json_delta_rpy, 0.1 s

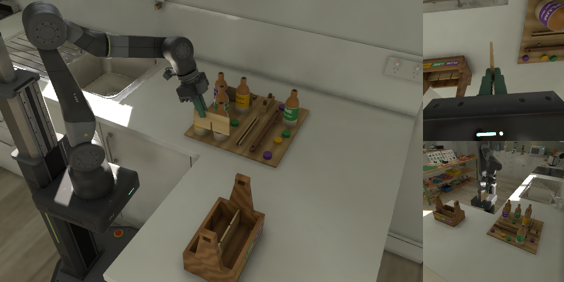R 407 205 1162, 36 -3 -93, 9 100 1, 4. Camera 827 -724 1924, -29 70 -65, 92 39 0

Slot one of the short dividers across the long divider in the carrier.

{"arm": {"position": {"x": 3.3, "y": -23.0, "z": -3.8}, "grip": 0.00}}
